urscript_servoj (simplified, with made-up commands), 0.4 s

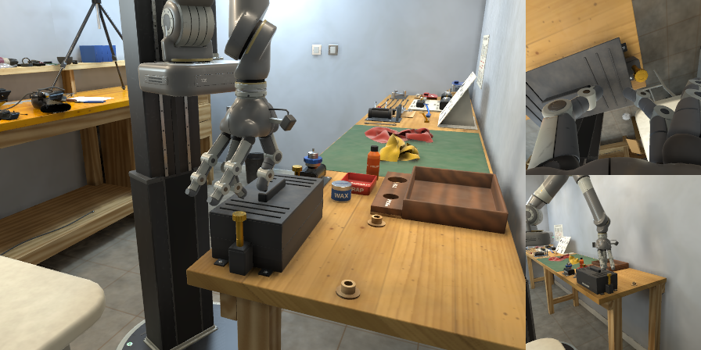R joints 5 36 -17 121 14 30 42, 483 -155 165, 0 -1 -100, 4 -100 1, 34, tips 0 -30 176, 30 122 159, 0 27 178, -30 124 157. Torso joints 983. Base. Camera 1079 -690 440, -69 66 -30, 69 72 0
servoj([0.0933, 0.6281, -0.2894, 2.1130, 0.2521, 0.5172, 0.7251])
rq_move(198)
set_thumb([0.000, -0.030, 0.176])
set_index([0.030, 0.122, 0.159])
set_middle([0.000, 0.027, 0.178])
set_ring([-0.030, 0.124, 0.157])
set_torso([0.983])
set_base([0.000, 0.000, 0.0000])

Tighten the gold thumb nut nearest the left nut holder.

servoj([0.1890, 0.5670, -0.0979, 2.1968, 0.0224, 0.4434, 0.2298])
set_index([0.030, 0.126, 0.156])
set_base([0.000, 0.000, -0.0002])
